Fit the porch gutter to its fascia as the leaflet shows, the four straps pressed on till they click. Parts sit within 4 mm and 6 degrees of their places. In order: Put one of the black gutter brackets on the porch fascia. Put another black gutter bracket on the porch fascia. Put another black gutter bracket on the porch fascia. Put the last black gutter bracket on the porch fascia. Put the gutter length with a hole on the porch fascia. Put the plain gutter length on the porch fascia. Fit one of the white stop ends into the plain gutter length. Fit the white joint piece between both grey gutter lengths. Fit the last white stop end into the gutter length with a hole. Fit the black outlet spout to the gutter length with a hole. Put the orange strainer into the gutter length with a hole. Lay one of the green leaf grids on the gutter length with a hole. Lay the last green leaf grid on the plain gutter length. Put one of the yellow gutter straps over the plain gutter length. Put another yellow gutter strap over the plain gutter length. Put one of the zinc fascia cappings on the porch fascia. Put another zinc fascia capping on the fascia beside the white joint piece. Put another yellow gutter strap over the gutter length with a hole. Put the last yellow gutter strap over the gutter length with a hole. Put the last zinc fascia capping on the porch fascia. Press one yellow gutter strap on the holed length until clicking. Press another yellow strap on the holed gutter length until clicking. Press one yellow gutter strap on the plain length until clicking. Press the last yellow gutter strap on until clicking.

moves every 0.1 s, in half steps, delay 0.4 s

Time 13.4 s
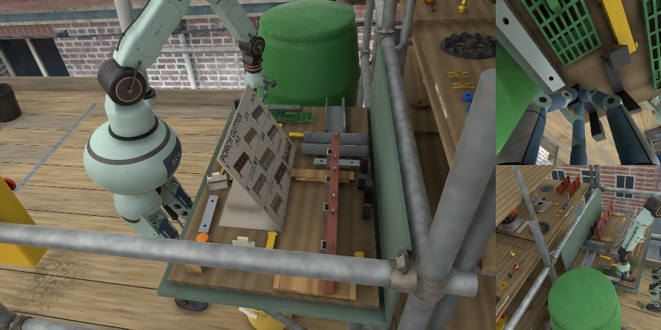C540 R486698582501600501406501466003t500490646i507504646m490507646e446566549

R516434440500550500500m514489490
R523446423500566503500
R524454418500570503500
R524456418499570502500
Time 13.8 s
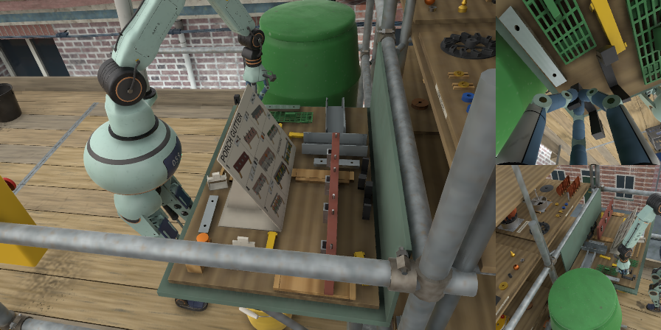C540 R486687580501600501404501472003t500490646i507504646m490506646e441558543

R523454420499570502500
R523454420499570502500
R524456418499570502500
R526462420499570502500
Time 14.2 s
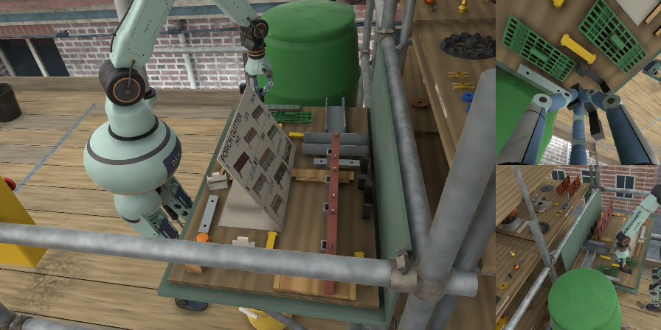C540 R491676563501600501402500520003t500490646i507504645m490506646e437551532

R524466418499570502500
R524470418497570503500t500512493i488493492m514489490
R524474418497570503500
R526478420497570500500
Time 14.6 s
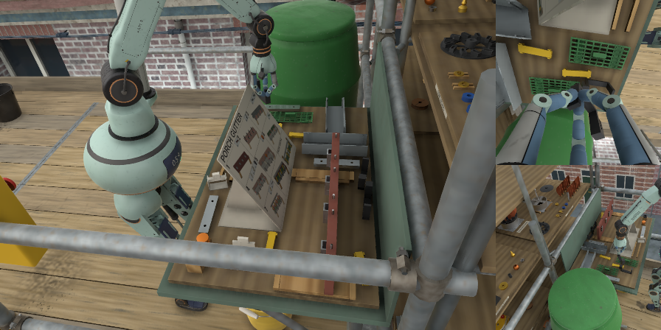C540 R496666546500600501426499567003t500490646i507504645m490506646e434547522

R524482421497570500500
R524486418499570502500
R524490418499570502500
R523494420497570500500
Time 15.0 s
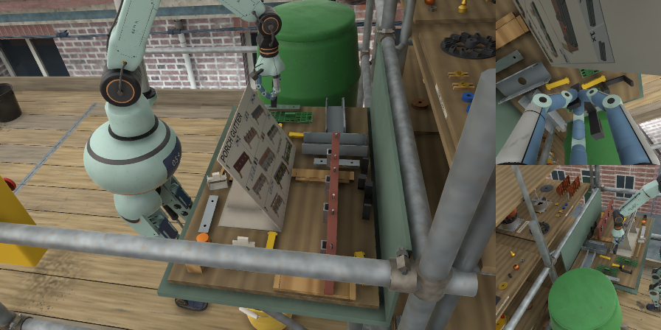C540 R501660528499600501470499595003t500490646i506504646m490506646e433546515

R523498420497570500500
R524500418499570502500m514488490
R523502417497570503500
R524502418496570502500
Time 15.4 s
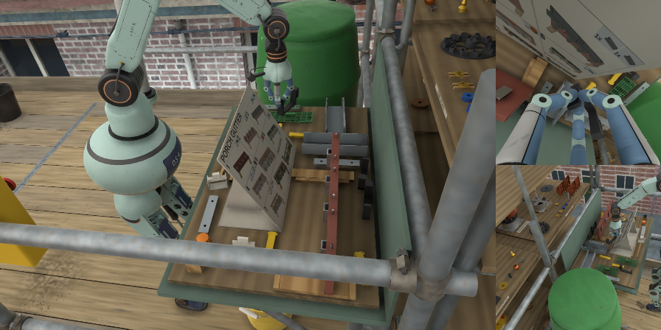C540 R506657510499600501522499597003t500490646i506504646m490506646e435547509

R524504418497570500500
R519516427497564500500
R516538440497552500500
R512548461497534500500
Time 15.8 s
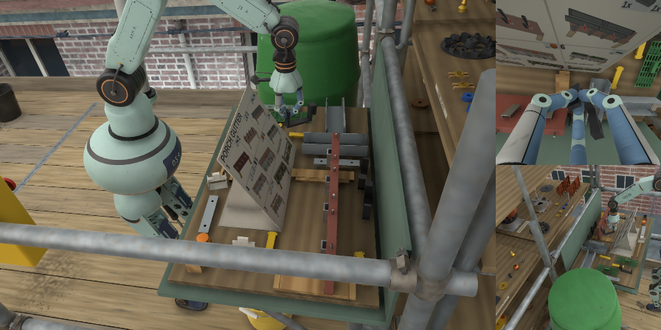C540 R511657492497600501569501572003t500490646i506504645m490506646e440551502

R507542482498516499500t499509495i494496496m510490493
R501524496498504499500t499509495i494496497
R497510500t499509495
Rt499509495
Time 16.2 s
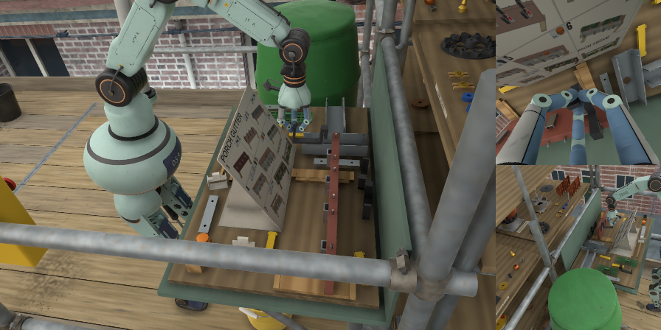C540 R515662478497600501593502537003t500490646i506504645m490506646e446557496

Rt499509495
hold
R502502501500498497500
R506504502496496492500
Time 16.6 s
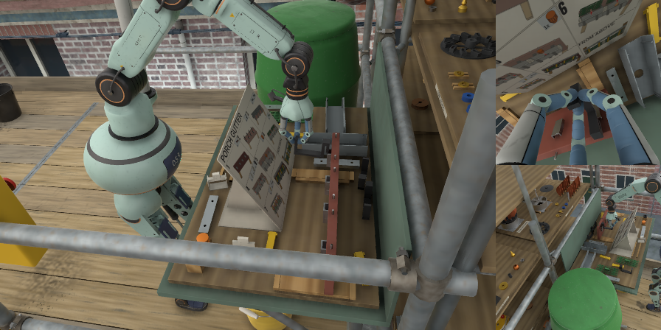C540 R516667476498600500594502533004t500490646i507504646m490506646e447558495

R509508502495496491500
R507516501
R503524500500500497500
R503530500
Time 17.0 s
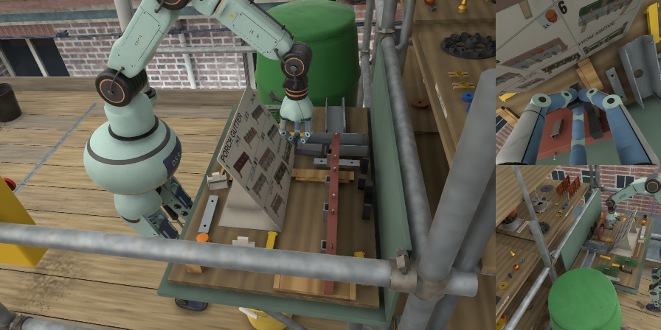C540 R516668476500600499594500534004t500490646i507504646m490506646e447557496

R500530500
R500528500t499510495i494497497
R500522500
hold
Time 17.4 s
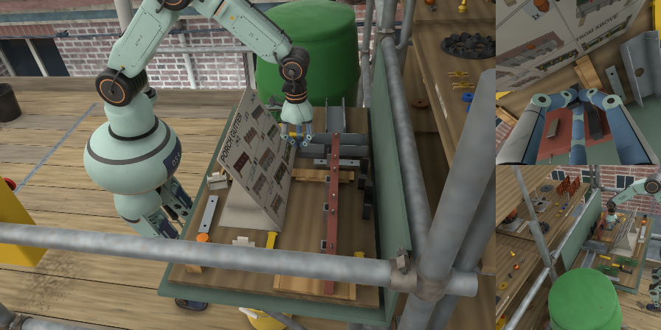C540 R517672476503600498594498535004t500489646i507504646m490505646e448559496

R500502500
hold
hold
Rt500505498i497498499m505495497
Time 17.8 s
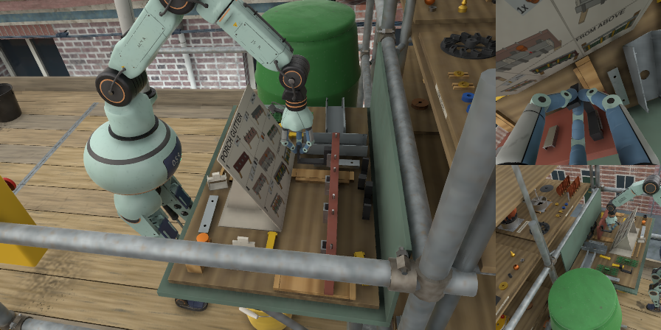C540 R517677476503600498594498535004t500489646i507504646m490505646e450561495

Rt500501500i499500500m501500500
Rt500498500i502501500m498501500
Rt500496500i504502500m496502500
Rt500491499i511506499m492504499
Rt500490499i510506500m492505500
